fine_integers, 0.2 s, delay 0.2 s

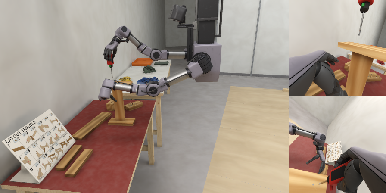R 691 4 549, 15 -1 -99, 43 90 6, 32, tips -6 21 121, 22 64 124, 5 72 126, -14 79 121, -32 65 109. L 706 111 273, -23 -68 -69, -84 49 -21, 96, tips 16 12 123, 26 -105 125, 5 -106 126, -16 -106 121, -40 -101 104. Base. Camera 213 1514 801, 15 -93 -34, -99 -14 -6
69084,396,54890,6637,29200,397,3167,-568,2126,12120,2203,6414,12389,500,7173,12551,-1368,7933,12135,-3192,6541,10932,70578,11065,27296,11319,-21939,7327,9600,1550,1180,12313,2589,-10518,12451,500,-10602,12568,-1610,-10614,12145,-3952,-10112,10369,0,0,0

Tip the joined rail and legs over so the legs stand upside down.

69081,389,54980,6631,29182,391,1673,917,6635,10437,2017,4287,11476,500,5473,11851,-1167,7228,12037,-3102,6492,10931,70068,8740,23859,11828,-18748,9250,9600,1537,1192,12344,2598,-10523,12477,500,-10600,12572,-1591,-10614,12148,-3974,-10258,10329,-6,-6,1
